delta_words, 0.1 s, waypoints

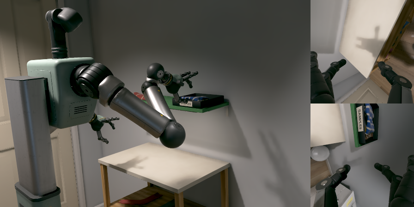R 140 236 1525, 62 53 58, 37 -85 37, 59, tips 0 -39 145, 23 103 129, 0 38 146, -23 102 129. L -294 489 1798, 49 75 45, -35 64 -68, 79, tips 0 49 145, 23 -102 129, 0 -48 147, -23 -103 129. Base. Camera 701, -1 18 98, 100 6 0

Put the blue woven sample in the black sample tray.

R near 2 tipaway 0 open 1t500500500i500499501m500500500r500500500 L down 2 near 1 tipnear 1 open 1t500499500m500500500r500501500 B500500500
